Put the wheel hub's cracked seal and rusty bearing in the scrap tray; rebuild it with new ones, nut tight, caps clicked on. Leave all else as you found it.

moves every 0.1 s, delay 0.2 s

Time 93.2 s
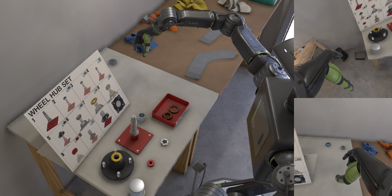C546 R493696522472592474446508584039t515510624i515584625m507543574r490540566l478539560e596664526 L505689321500600500599500483096t515512623i521394624m504394625r487393622l472396602e566688271

R504497504
hold
hold
hold
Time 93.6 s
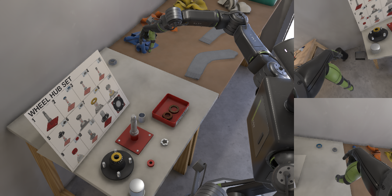C546 R497694526473595484449500586039t515510624i515584625m507543574r490540566l478539560e597664526 L505689321500600500599500483096t515512623i521394624m504394625r487393622l472396602e566688271

hold
B501497504
B504489517
B509477535
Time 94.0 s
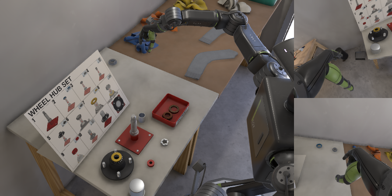C546 R496694525473595484448500586039t515510624i515584625m507543574r490540566l478539560e597664526 L505689321500600500599500484096t515512623i521394624m504394625r487393622l472396602e566688271

B514466550
B518460559
B519458563
B518460561
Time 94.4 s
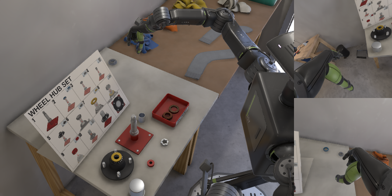C546 R476693521475595481437500578039t515510624i515584625m507543574r490540566l478539560e575664536 L513689320500600500600500497096t515512623i521394624m504394625r487393622l472396602e579688279

B515465553
B510474539
B505486521
hold
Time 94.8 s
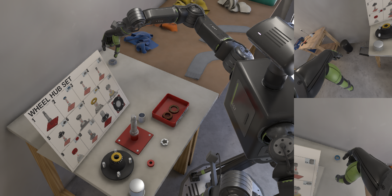C546 R452694514480595477425500567039t515510624i515584625m507543574r490540566l478539560e549664543 L521689321500600500599500513096t515512623i521394624m504394625r487393622l472396602e595688290

hold
hold
R500500501
hold
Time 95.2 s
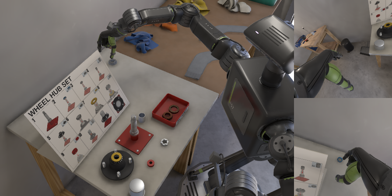C546 R452693512479595477425499566039t515510624i515584625m507543574r490540566l478539560e547664543 L523689320500600500599500514096t515512623i521394624m504394625r487393622l472396602e596688291

hold
hold
hold
R500496504
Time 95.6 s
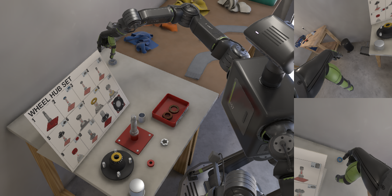C546 R451694512479595477425500566039t515510624i515584625m507543574r490540566l478539560e547664544 L522689321500600500599500514096t515512623i521394624m504394625r487393622l472396602e595688291

R499496510
R497507518
R494522525
R492533529
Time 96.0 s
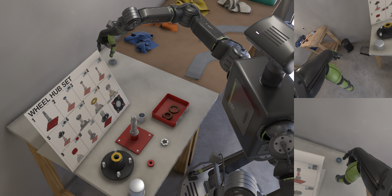C546 R451694516479595477425500566039t515510624i515584625m507543574r490540566l478539560e548665544 L522689321500600500599500514096t515512623i521394624m504394625r487393622l472396602e595688291

R490536529
R486537524
R482538519
R477539513500500500500
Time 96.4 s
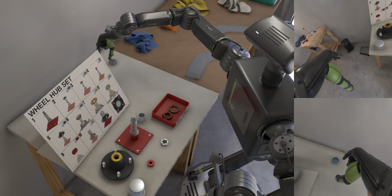C546 R446710529480595477425500566039t515510624i515584625m507543574r490540566l478539560e549670545 L522689321500600500599500514096t515512623i521394624m504394625r487393622l472396602e595688291

R474538508
R471537504
R470535501
R474529499
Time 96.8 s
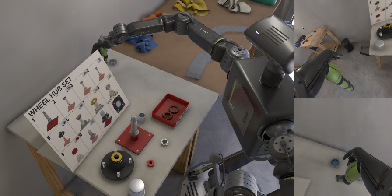C546 R435727533480595477424500565039t515510624i515584625m507543574r490540566l478539560e539674539 L522689321500600500599500514096t515512623i521394624m504394625r487393622l472396602e595688291

R481521499
R491510499
R498502499
hold
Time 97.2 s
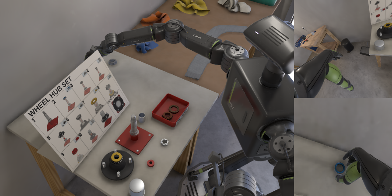C546 R426737534480595477424500565039t515510624i515584625m507543574r490540566l478539560e531679532 L522689321500600500599500514096t515512623i521394624m504394625r487393622l472396602e595688291

R501498500499500500500
R500499500
hold
hold
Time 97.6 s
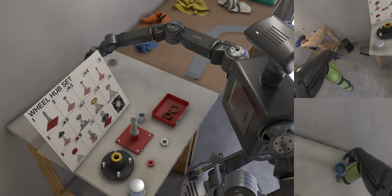C546 R426737534480595476424500566039t515510624i515584625m507543574r490540566l478539560e531679531 L522689321500600500599500514096t515512623i521394624m504394625r487393622l472396602e595688291

R502504501
R503509503e501500500
R503511503
R501508501
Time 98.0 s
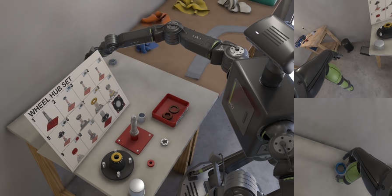C546 R427740534480595477424500566039t515510624i515584625m507543574r490540566l478539560e531679531 L522689321500600500599500514096t515512623i521394624m504394625r487393622l472396602e595688291

hold
R501500499
hold
R501499500t500514500i500487500
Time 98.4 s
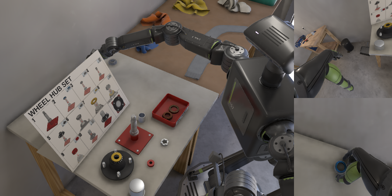C546 R427742534480595476424500566039t515510624i515584625m507543574r490540566l478539560e531680531 L522689321500600500599500514096t515512623i521394624m504394625r487393622l472396602e595688291

hold
Rt500507500i500492500
Ri501498500m500500499r500500499l501500499
Rm500500497r500500497l501500498
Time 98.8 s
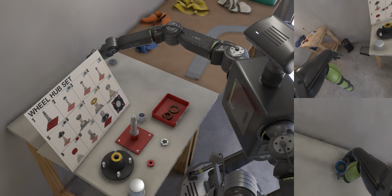C546 R427742534480595476424500566028t515517625i515576626m507543574r490540566l478539560e531680531 L522689321500600500599500514096t515512623i521394624m504394625r487393622l472396602e595688291

Rt501505499i501496499l500500497
Rm500500497r500500497
Rm500500497r500501498l500500498
Ri500496500
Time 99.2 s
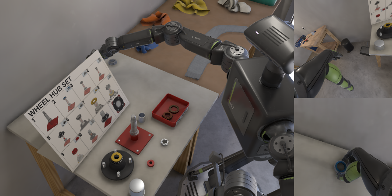C546 R427742534480595476424500566026t515519624i516576625m507543570r490540562l478539557e530680531 L522689321500600500599500514096t515512623i521394624m504394625r487393622l472396602e595688291

R501495500t500503500r500501499l500501499
R501490500
R505484499
R512480497
R524479493501499501500t500504500i500496500l501500499
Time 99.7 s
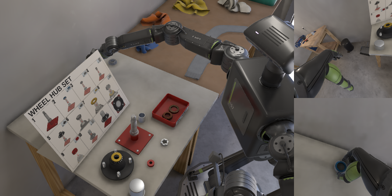C546 R427740534480595476424500565026t515519624i515575625m507543569r490541561l478540555e532679532 L522689321500600500599500514096t515512623i521394624m504394625r487393622l472396602e595688291

R538482488501498500500
R547485485500498500500
R550487483500497500500t500505499i500495499
R551488482500497500500
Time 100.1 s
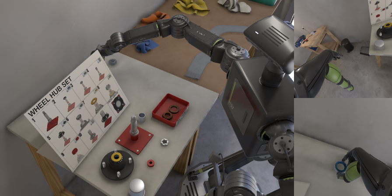C546 R439732530480595477423499564025t515519625i515575626m507543569r490541561l479540555e545675543 L522689321500600500599500514096t515512623i521394624m504394625r487393622l472396602e595688291

R551488482500497499500
R550488482500497499500
R550488481500497499500
R549488478499497500500
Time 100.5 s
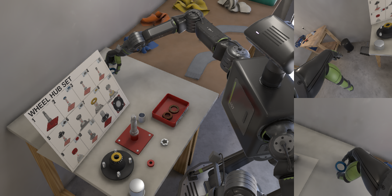C546 R461727522480595476421499561024t515520624i515574625m507543569r490541561l479540555e561675552 L522689321500600500599500514096t515512623i521394624m504394625r487393622l472396602e595688291

R546487474499497500500
R542486470500497499500
R538486465500496499500
R531486459500496499500
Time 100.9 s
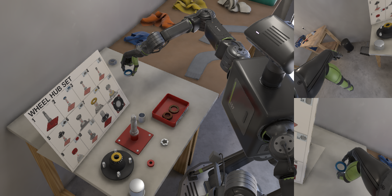C546 R481722511481595475419499558024t515520624i515574625m507543569r490541561l479540555e573677555 L522689321500600500599500514096t515512623i521394624m504394625r487393622l472396602e595688291

R525486455500496499500
R517486452500496499500
R510486450500497499500e457483484
R503487448500497499500
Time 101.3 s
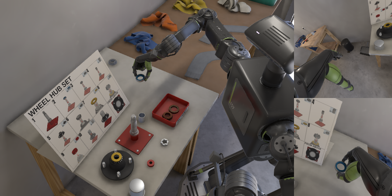C546 R493716493482595474416499554024t515520624i515574625m507543569r490541561l479540555e566675554 L522689321500600500599500514096t515512623i521394624m504394625r487393622l472396602e595688291

R498487448500497500500
R494488448500497500500
R491488449500497499500
R490488449500497499500
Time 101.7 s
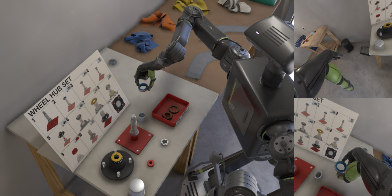C546 R494711470484595474414499550024t515520624i515574625m507543569r490541561l479540555e544666542 L522689321500600500599500514096t515512623i521394624m504394625r487393622l472396602e595689291

R490488449499497500500e463481455
R490488449499497501500t499505500i501495500
R490488450500497501500
R492490456500498500500
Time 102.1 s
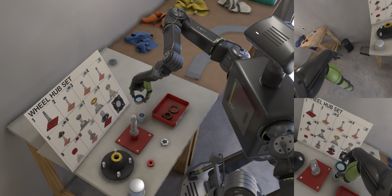C546 R489706447486595473412500547024t515520624i515574625m507543569r490541561l479540555e526658522 L522689320500600500599500514096t515512623i521394624m504394625r487393622l472396602e595688291

R495493466
R497496480499499500500
R499498493
hold
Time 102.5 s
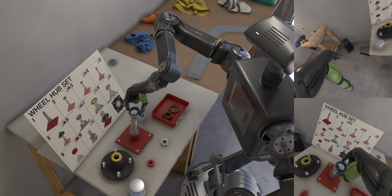C546 R485703429486595473410500545023t514520625i515573626m507543569r490541561l479540555e519655508 L522689320500600500599500514096t515512623i521394624m504394625r487393622l472396602e595688291

hold
hold
hold
hold
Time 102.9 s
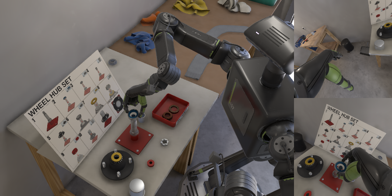C546 R485702429487595472410500544023t514520625i515573626m507543569r490541561l479540555e519655508 L522689321500600500599500514096t515512623i521394624m504394625r487393622l472396602e595688291

R501499502
hold
hold
hold
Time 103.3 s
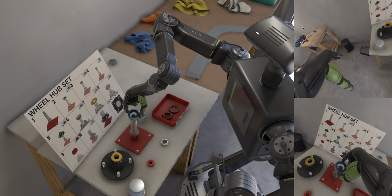C546 R485702429487595472410500544023t514520625i515573626m507543569r490541561l479540555e519655508 L522689320500600500599500514096t515512623i521394624m504394625r487393622l472396602e595688291

R500504502t501504499i500496499
R499510503i500497499
R499515502l500500501
R500517501
R500521501t501503500m500500501
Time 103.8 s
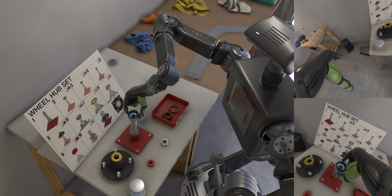C546 R485707429487595472410500544023t514520624i515574625m507543569r490541561l479540555e518658508 L522689320500600500599500514096t515512623i521394624m504394625r487393622l472396602e595688291

R501525501r500500501
R501527501
R500529501t500505499
R500526501
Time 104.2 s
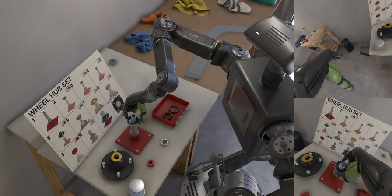C546 R485716429487595472410500544026t515518625i515575625m507543569r490541561l479540556e517663508 L522689320500600500599500514096t515512623i521394624m504394625r487393622l472396602e595688291

R501521501
R501516501i501496500l500499501
R501511501
R501506501
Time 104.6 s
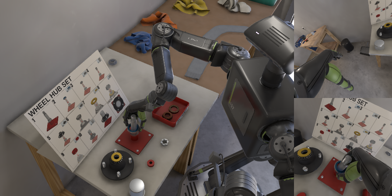C546 R484727429487595472410500544028t515517624i515576625m507543569r490541562l479540556e516669507 L522689320500600500599500514096t515512623i521394624m504394625r487393622l472396602e595688291

hold
R500504501
hold
hold
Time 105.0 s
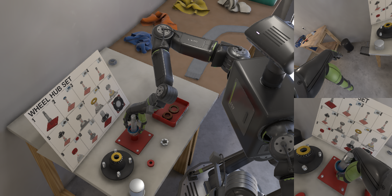C546 R485728429486595472410500544028t515517624i515577626m507543569r490541562l478539557e516669507 L522689320500600500599500514096t515512623i521394624m504394625r487393622l472396602e595688291

hold
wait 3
R500500501
R501498501
R502498501
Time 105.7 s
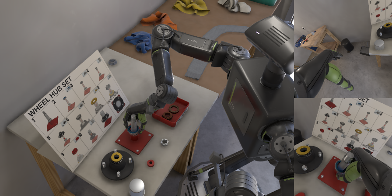C546 R485728429486595472410500544028t515517624i515577626m507543569r490541562l478539557e516669507 L522689320500600500599500514096t515512623i521394624m504394625r487393622l472396602e595688291

R503498501
R503500501
R502501501500500501500
R501503502
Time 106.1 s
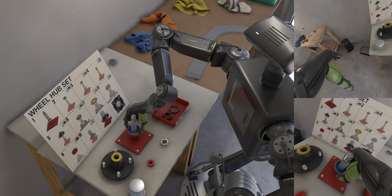C546 R485728429487595472410500544028t515517624i515577626m507543570r490541562l478539557e516669507 L522689320500600500599500514096t515512623i521394624m504394625r487393622l472396602e595688291

R500504502
R500505501
R501504501
R501502501
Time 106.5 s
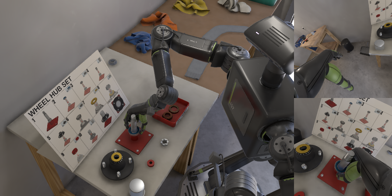C546 R485730429486595472410500544028t515517624i515577626m507543570r490541562l478539557e516670507 L522689320500600500599500514096t515512623i521394624m504394625r487393622l472396602e595688291

hold
hold
Rt500503500i500497500
R500499501t501500500i500500501
R500493501t500498500i500502500
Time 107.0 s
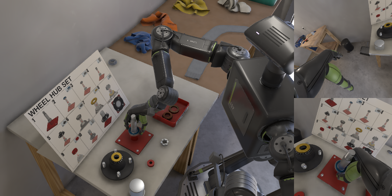C546 R485730429486595472410499544029t515517624i515577626m507543570r490541562l478539557e516670507 L522689320500600500599500514096t515512623i521394624m504394625r487393622l472396602e595688291

R501486503t500496500i500504500
R502482512500501500500t500493500i500507499m500500501r500500501l500500501
R504482524500502500500m500500503r500500502l500500502e511488522
R505489538500503500500i500503500m500500504r500499503e518491535
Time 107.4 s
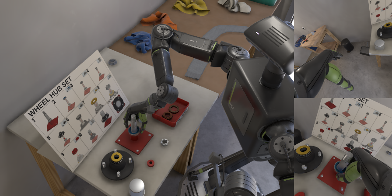C546 R485726431486595473410500544035t515513624i515582626m507543570r490541562l478539557e517668509 L522689320500600500599500514096t515512623i521394624m504394625r487393622l472396602e595688291

R505498549500503500500t500499500i500499500r500500502
R506503552500503500500i500499500r500499502l501500501
R506504553500504500500
R505505552500504500500
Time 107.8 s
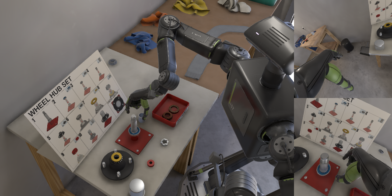C546 R487724450485595473412499548040t515509624i515584626m507543574r491541565l478539559e527667526 L522689321500600500599500514096t515512623i521394624m504394625r487393622l472396602e595689291

R505505552500504500500m500500501
R504504552500504500500
R502504552500504499500
R498505552500504499500
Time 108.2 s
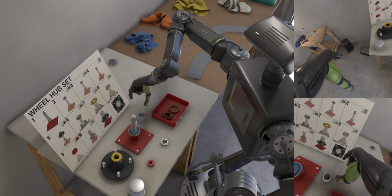C546 R489726473483595474416500554040t515509624i515584626m507543574r491540566l479539559e546672544 L522689320500600500599500514096t515512623i521394624m504394625r487393622l472396602e595689291

R494505552500504500500
R491505551500504500500
R488504550500504500500
R485504549500504500500
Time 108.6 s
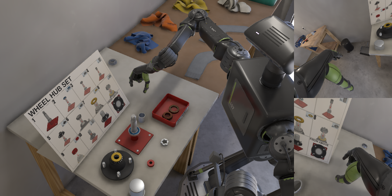C546 R487729496482595475419500558040t515509624i515584626m507543574r491540566l479539559e565676553 L522689321500600500599500514096t515512623i521394624m504394625r487393622l472396602e595689291

R482505548500504500500
R479505547500504500500
R476504546500504501500
R473504544500504501500
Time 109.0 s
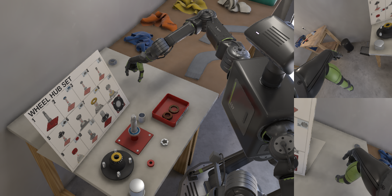C546 R480731517481595476422501563040t515509624i515584626m507543574r491540566l479539559e573678555 L522689321500600500599500514096t515512623i521394624m504394625r487393622l472396602e595689291

R471504542500504500500
R470504541500504500500
R470504541501504500500e481496495
R470504541501504500500e478494493
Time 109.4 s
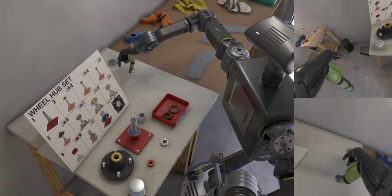C546 R468733537480595477426501567040t515509624i515584626m507543574r491540566l479539559e569678554 L522689321500600500599500514096t515512623i521394624m504394625r487393622l472396602e595689291

R470504540500504501500e476495492 Le499501500
R474504535500503501500e476497491
R479501528500503501500
R488500515
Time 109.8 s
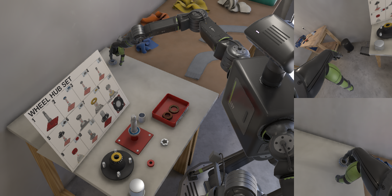C546 R455735555478595478429500571040t515509624i515584626m507543574r491540566l479539559e559676551 L522689321500600500599500514096t515512623i521394624m504394625r487393622l472396602e595689291

R496500504
hold
hold
hold
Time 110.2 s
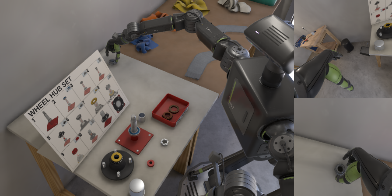C546 R452736559477595478431500572040t515509624i515584626m507543574r491540566l479539559e556676550 L522689321500600500599500514096t515512623i521394624m504394625r487393622l472396602e595688291

hold
hold
R501498499
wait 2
R501499499
hold
R501503500
R502511502
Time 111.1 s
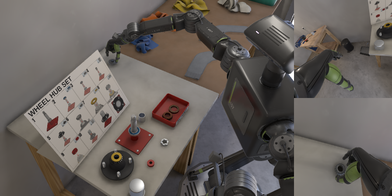C546 R452736559477595479431500572040t515509624i515584626m507543574r491540566l479539559e556676550 L522689321500600500599500514096t515512623i521394624m504394625r487393622l472396602e595688291

R502515502
R502514501
R501509500
R501503500
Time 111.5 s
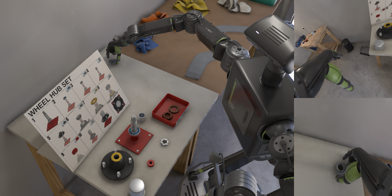C546 R452741559477595479431500572040t515509624i515584626m507543574r491540566l479539559e555677549 L522689321500600500599500514096t515512623i521394624m504394625r487393622l472396602e595688291

hold
R501500500t500503500i500497500
Rt501508500i501491500m500500497r499500498l500500499
Rt501514499i501486499r500500497l500500497
Rt501515498i501485498m500500497r500500497
